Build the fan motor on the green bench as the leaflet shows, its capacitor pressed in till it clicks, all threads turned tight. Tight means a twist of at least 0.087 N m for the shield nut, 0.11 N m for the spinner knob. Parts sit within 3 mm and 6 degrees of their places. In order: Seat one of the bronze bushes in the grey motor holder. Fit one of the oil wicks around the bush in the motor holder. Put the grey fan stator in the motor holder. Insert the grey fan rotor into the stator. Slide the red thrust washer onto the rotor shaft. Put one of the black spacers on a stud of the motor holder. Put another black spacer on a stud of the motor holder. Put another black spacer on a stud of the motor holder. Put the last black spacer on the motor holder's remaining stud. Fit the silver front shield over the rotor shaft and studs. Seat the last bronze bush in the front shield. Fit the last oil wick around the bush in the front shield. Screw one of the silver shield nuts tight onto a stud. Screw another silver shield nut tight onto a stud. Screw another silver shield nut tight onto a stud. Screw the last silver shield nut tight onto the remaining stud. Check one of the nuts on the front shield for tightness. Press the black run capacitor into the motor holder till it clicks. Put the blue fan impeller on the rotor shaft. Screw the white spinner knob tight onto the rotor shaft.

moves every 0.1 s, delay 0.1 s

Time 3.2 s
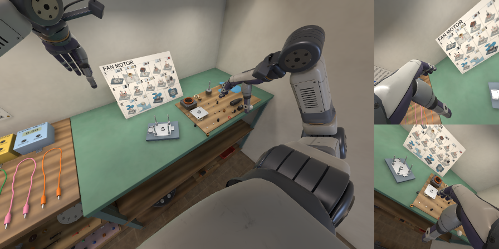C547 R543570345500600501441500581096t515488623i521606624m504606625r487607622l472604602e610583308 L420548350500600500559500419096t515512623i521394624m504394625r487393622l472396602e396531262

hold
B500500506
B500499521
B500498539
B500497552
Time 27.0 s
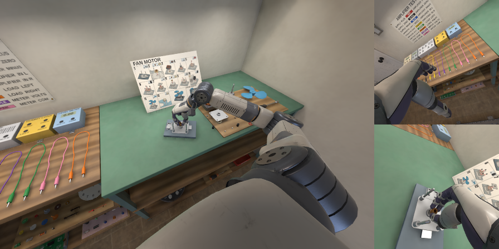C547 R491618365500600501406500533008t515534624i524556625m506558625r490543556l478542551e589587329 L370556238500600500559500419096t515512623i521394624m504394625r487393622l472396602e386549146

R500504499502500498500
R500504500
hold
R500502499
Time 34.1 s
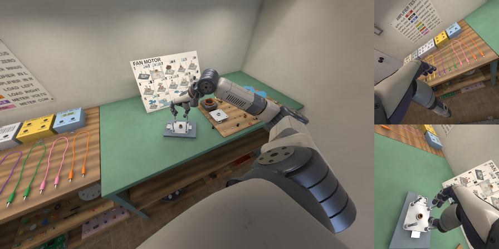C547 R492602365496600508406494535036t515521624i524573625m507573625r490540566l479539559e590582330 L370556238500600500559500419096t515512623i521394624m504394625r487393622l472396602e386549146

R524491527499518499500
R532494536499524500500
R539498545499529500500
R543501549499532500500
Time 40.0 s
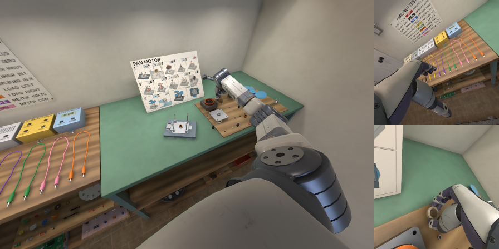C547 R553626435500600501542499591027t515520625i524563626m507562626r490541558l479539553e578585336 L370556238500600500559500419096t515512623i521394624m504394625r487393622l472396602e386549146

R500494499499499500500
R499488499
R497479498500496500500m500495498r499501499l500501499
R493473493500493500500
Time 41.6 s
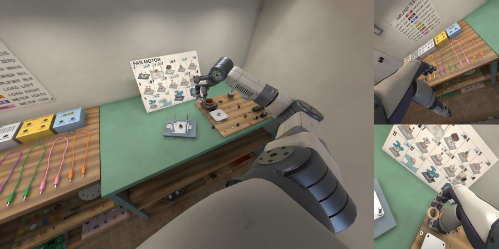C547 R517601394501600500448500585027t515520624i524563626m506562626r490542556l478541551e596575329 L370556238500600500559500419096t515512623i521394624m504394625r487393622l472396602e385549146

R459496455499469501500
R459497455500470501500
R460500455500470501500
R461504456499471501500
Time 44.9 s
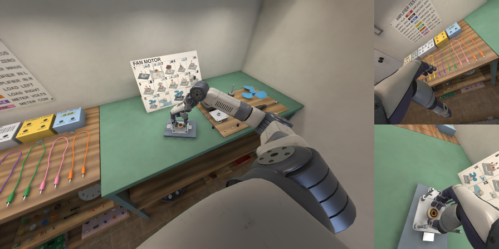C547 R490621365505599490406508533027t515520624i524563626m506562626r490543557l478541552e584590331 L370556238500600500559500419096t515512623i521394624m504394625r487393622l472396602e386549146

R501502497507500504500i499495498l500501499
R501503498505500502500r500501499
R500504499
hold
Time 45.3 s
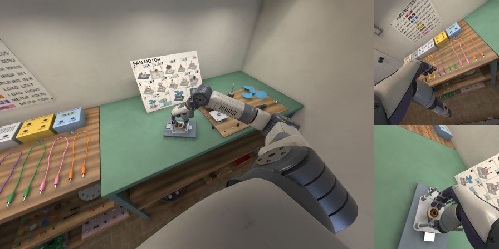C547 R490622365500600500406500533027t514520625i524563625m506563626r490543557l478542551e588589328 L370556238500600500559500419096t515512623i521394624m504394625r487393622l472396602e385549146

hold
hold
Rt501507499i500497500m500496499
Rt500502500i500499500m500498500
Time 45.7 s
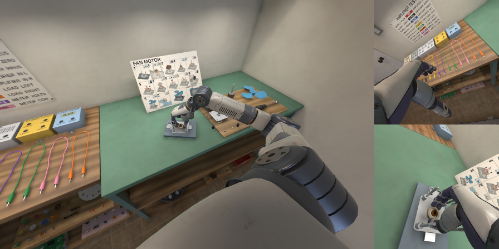C547 R490622365500600500406500533027t514520625i524563625m506562626r490543556l478542551e588589328 L370556238500600500559500419096t515512623i521394624m504394625r487393622l472396602e385549146

Rt500499500i500501500m500501500
Rt500497500i500503500m500503500
Rt500495500i500505500m500505500
Rt501494500i500510500m500513499r500498503l501498502
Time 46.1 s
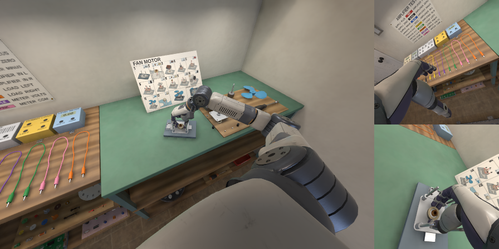C547 R490623365500600500406500533031t514519625i524564625m506564626r490543556l478542551e588589328 L370556238500600500559500419096t515512623i521394624m504394625r487393622l472396602e385549146

Rt501499500m500510499r500499503l500499503
Rt501503500m500506500r500498506l501498506
Rt501505500m500501500r500499503l500499503
Rm500499500
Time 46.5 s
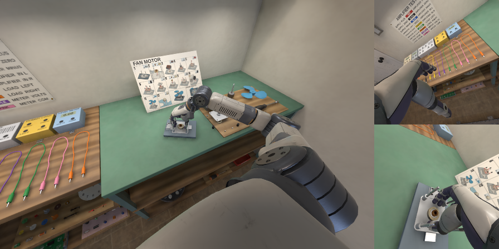C547 R490623365500600500406500533044t514516625i524574626m506575625r490542559l478541554e588590328 L370556238500600500559500419096t515512623i521394624m504394625r487393622l472396602e385549146

Rr500498503l501499503
R500497500l501499504
R500494500r500499503
R500486500r500500502
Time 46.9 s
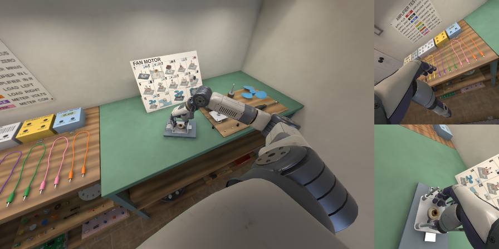C547 R490622365500600500406500533040t515519625i524574626m506574625r490539564l479539558e588589328 L370556238500600500559500419096t515512623i521394624m504394625r487393622l472396602e385549146

R500479500
R500470500r500501501
R500465500
R500467500
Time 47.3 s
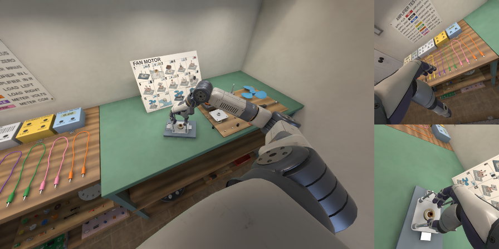C547 R490615365500600500406500533040t515519625i524574626m506574625r490540565l479539560e587587330 L370556238500600500559500419096t515512623i521394624m504394625r487393622l472396602e385549146

R500474500
R500484500
R500491500
R500496500
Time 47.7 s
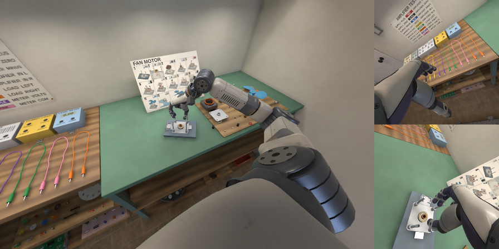C547 R490605365500600500406500533040t515519625i524574626m506574625r490540566l479539560e586584332 L370556238500600500559500419096t515512623i521394624m504394625r487393622l472396602e385549146

hold
hold
hold
R501497501500501500500t500489500i500511500m500511500
R502493502t500477500i500523500m500523500
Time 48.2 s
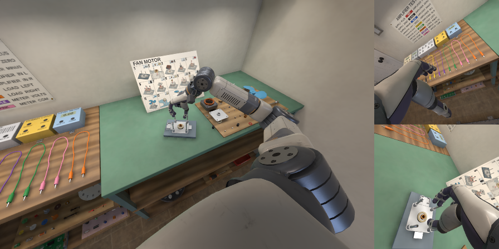C547 R490604365500600500406500533040t515519625i524574626m506575625r490540566l479539560e586584333 L370556238500600500559500419096t515512623i521394624m504394625r487393622l472396602e385549146

R506488507500504500500t500471499i500530499m500530500
R512487513500506500500t500478498
R522489524500511500500
R531493533500515500500
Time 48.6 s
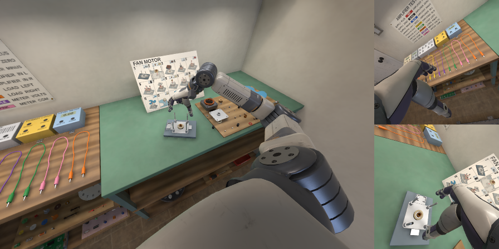C547 R493600368500600500408500539096t515490624i524605625m506605626r490540566l479539560e586582333 L370556238500600500559500419096t515512623i521394624m504394625r487393622l472396602e386549146

R539497541500519500500
R543500545500521500500
R545503548500522500500
R545505549500523500500
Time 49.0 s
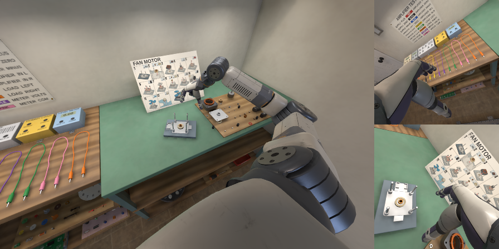C547 R508599383500600500420500560096t515488623i524604625m506606625r490540566l479539560e594577330 L370556238500600500559500419096t515512623i521394624m504394625r487393622l472396602e385549146

R545507548501523500500
R546510548501523499500
R542513544501521500500
R537517539500518500500
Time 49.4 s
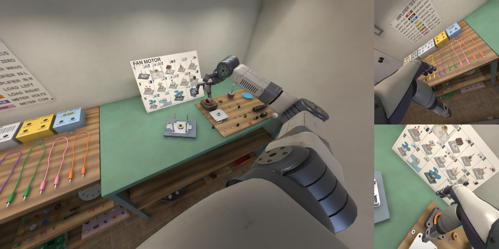C547 R525602401500600500441500581096t515488623i524604625m506606625r490540566l479539560e598573328 L370556238500600500559500419096t515512623i521394624m504394625r487393622l472396602e385549146

R527520529500513500500
R518521519500509499500
R508518509501505499500
R503515504501503499500
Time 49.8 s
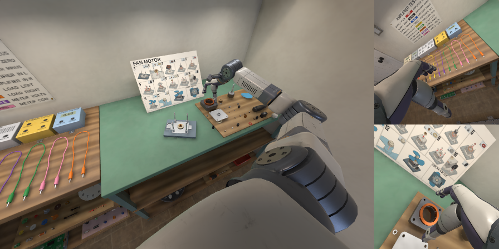C547 R535609412500600499455500589096t515488623i524604625m506606625r490540566l479539560e597574327 L370556238500600500559500419096t515512623i521394624m504394625r487393622l472396602e385549146

R501510501
R500506501
hold
hold
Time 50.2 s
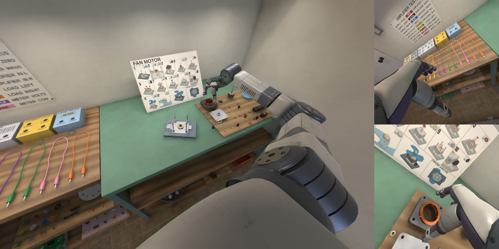C547 R535612412500600500457500590096t515488623i524604625m506606625r490540566l479539560e597576327 L370556238500600500559500419096t515512623i521394624m504394625r487393622l472396602e385549146

hold
R499503499
R498508499
R498514500
R499517500
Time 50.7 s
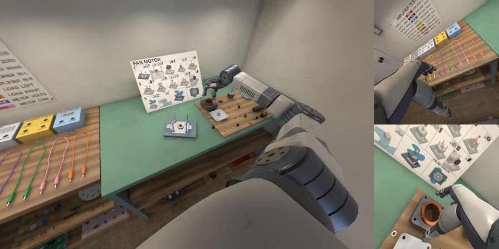C547 R534614412500600500457500590096t515488623i524604625m506606625r490540566l479539560e597576327 L370556238500600500559500419096t515512623i521394624m504394625r487393622l472396602e385549146

R500516500
R500513500
R500508500
R500505500
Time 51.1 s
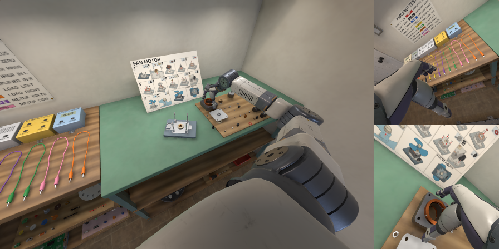C547 R534620412500600500457500590096t515488623i524604625m506606625r490540566l479539560e597578326 L370556238500600500559500419096t515512623i521394624m504394625r487393622l472396602e385549146

hold
hold
hold
Rt500505502i500494501m500495500
Rt500511502i500488501m500488500
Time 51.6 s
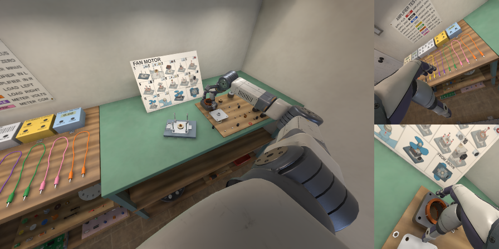C547 R534621412500600500457500590096t515488623i524604625m506606625r490540566l479539560e597579326 L370556238500600500559500419096t515512623i521394624m504394625r487393622l472396602e385549146

Rt500511501
Rt500511500i500504499m500488500
Rt500503501i500505499m500500499
Rt500510502i499495501m500494500r500500499l500501499
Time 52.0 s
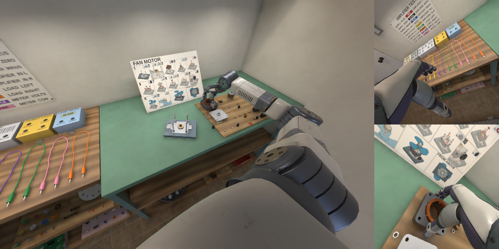C547 R534621412500600500457500590085t515497626i524599626m506596625r490540566l479539560e597579326 L370556238500600500559500419096t515512623i521394624m504394625r487393622l472396602e385549146

Rt501523502i499484502m500485499r500500497l500500497
Rt501535501i499480502m500479499l501500497
Rt501535500r500500497l501500497
Rt501536499i499483501m499479498r500500497l501501497
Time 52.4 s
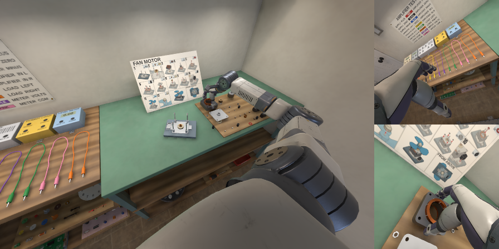C547 R534621412500600500457500590081t515499626i524595626m507595625r490540563l479539557e597579326 L370556238500600500559500419096t515512623i521394624m504394625r487393622l472396602e385549146

hold
Rr500500497l500500498
Rr500500497l500500498
hold
hold
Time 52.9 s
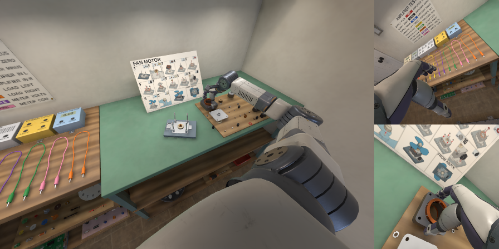C547 R534621412500600500457500590080t515500626i524595626m506595625r490540559l479540554e597579326 L370556238500600500559500419096t515512623i521394624m504394625r487393622l472396602e385549146

R500498500r499501498l500501498
R500495500
R500491500
R500484500500499501500t501535499r500502499l500501499
R498474498500497501500
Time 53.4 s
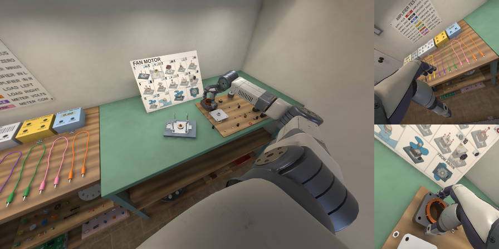C547 R534620412500600500457501590080t515500626i524595626m506595625r490541557l479541551e597578326 L370556238500600500559500419096t515512623i521394624m504394625r487393622l472396602e385549146

R495465494501495500500
R485456483501489500500
R475453472501482500500
R464458460500476500500
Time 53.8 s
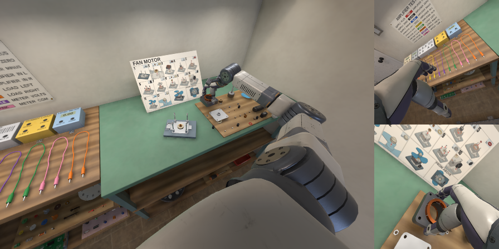C547 R532610410500600500451500587080t515500626i523595626m506595625r490542556l478541551e598575327 L370556238500600500559500419096t515512623i521394624m504394625r487393622l472396602e385549146

R459468453500472500500
R455476449499470500500
R455481449499469501500
R454485448499469501500
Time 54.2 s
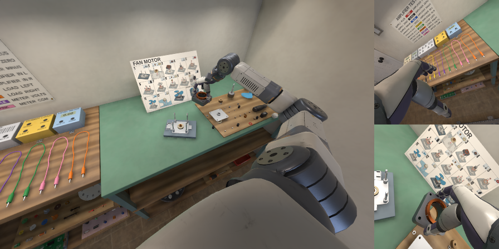C547 R518598394500600500424500565080t515500626i523595626m506595625r490542556l478541551e597573328 L370556238500600500559500419096t515512623i521394624m504394625r487393622l472396602e385549146

R454488448500469501500
R455492450500470500500
R459495454500473500500
R468503464499479500500
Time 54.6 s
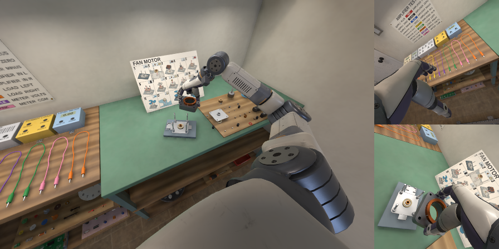C547 R501594375500600501405500531080t515500626i523595626m506595625r490542556l478541551e589578332 L370556238500600500559500419096t515512623i521394624m504394625r487393622l472396602e385549146

R477508474499485501500t500535499m500479498
R488512486499491501500
R495511494
R500508499500499500500
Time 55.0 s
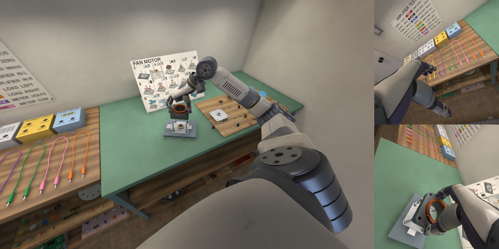C547 R491597364500600500400500509080t515500626i524595626m506595626r490542556l478541551e583583334 L370556238500600500559500419096t515512623i521394624m504394625r487393622l472396602e386549146

R500504499
hold
R500499499
hold
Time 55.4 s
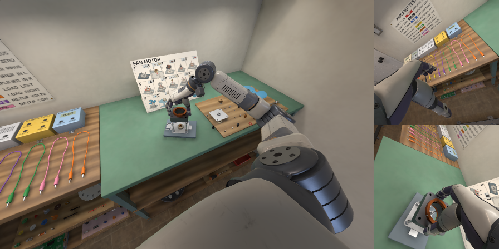C547 R491600364500600500400500508080t515500626i524595626m506595626r490542556l478542551e583584334 L370556238500600500559500419096t515512623i521394624m504394625r487393622l472396602e385549146

hold
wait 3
R500496499t499534499
hold
hold
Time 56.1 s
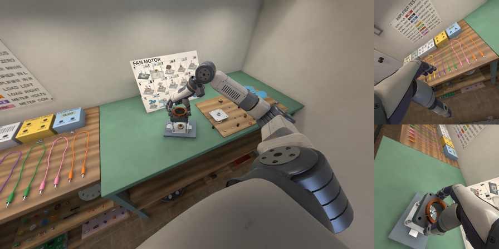C547 R491600364500600500400500508080t514499626i524595626m506595626r490542556l478542551e583584334 L370556238500600500559500419096t515512623i521394624m504394625r487393622l472396602e385549146

hold
R500499498502501500500
R500501498504502500500
R501502498
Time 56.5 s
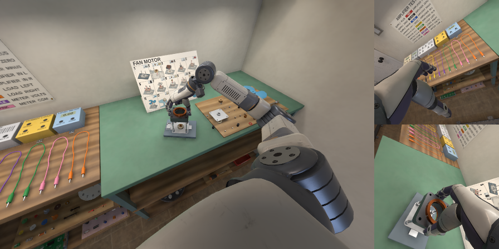C547 R491600364500600501400500508080t514499626i524595626m506595626r490542556l478542551e584584334 L370556238500600500559500419096t515512623i521394624m504394625r487393622l472396602e386549146

R501501499
R500501499
R499501499
R500503499t502534499
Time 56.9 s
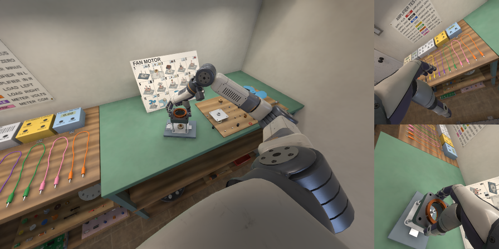C547 R491602364500600503400499510080t514499626i524595626m506595626r490542556l478542551e585584333 L370556238500600500559500419096t515512623i521394624m504394625r487393622l472396602e385549146

R500505499
R501511500
R500516499
R500521499
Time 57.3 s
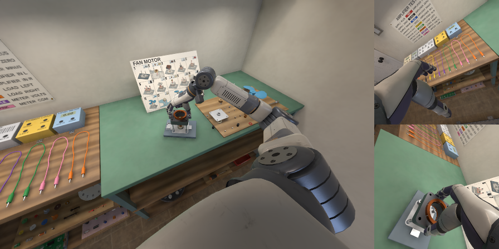C547 R491606364500600503400499510080t515499626i524595626m506595626r490542556l478541551e586585332 L370556238500600500559500419096t515512623i521394624m504394625r487393622l472396602e385549146

R500520499
R500516499
R500509499
R500504499
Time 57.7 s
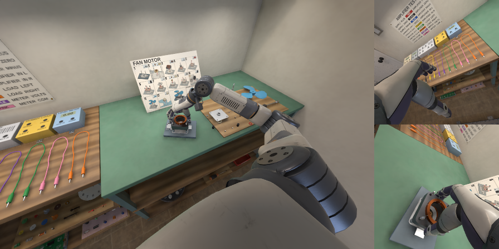C547 R491614364500600503400500510080t514499626i524594626m506595626r490542556l478541551e587587330 L370556238500600500559500419096t515512623i521394624m504394625r487393622l472396602e385549146

R500501499
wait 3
R500499500t501517502i500492501m500490500
Rt501500500i500500501m500499500
Rt500498500i500502500m500502500
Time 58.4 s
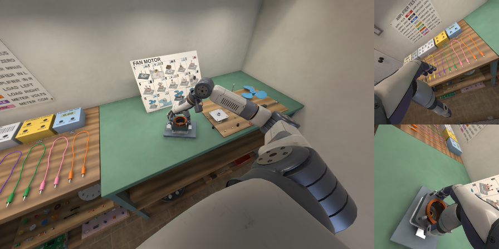C547 R491615364500600503400499509081t515499626i524595626m506595626r490542556l478542551e587588329 L370556238500600500559500419096t515512623i521394624m504394625r487393622l472396602e385549146

Rt500497500i500504500m500504500
hold
Rt500499500
Rm500502500
